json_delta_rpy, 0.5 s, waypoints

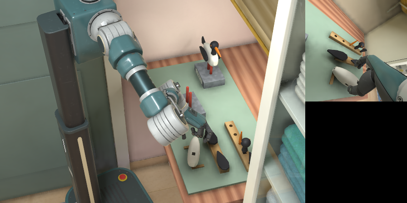R 276 -326 909, -15 -20 -97, 81 -59 -1, 63, tips 15 8 124, 24 86 125, 6 86 125, -10 40 66, -22 39 59. Base. Camera -392 -1345 2290, 31 64 -70, 88 -47 -3

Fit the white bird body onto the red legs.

{"arm": {"position": {"x": -11.0, "y": -16.8, "z": -63.3}, "rotation": {"roll": -0.3, "pitch": 0.4, "yaw": -0.7}, "thumb": {"thumb_x": 0.1, "thumb_y": -0.2, "thumb_z": 0.0}, "index": {"index_x": 0.0, "index_y": 0.2, "index_z": 0.0}, "middle": {"middle_x": 0.0, "middle_y": 0.2, "middle_z": 0.0}, "ring": {"ring_x": -0.1, "ring_y": 0.1, "ring_z": -0.6}, "little": {"little_x": 0.4, "little_y": 0.1, "little_z": -0.2}}, "base": {"forward": -0.1, "left": -0.1, "turn_left": 0.0}}
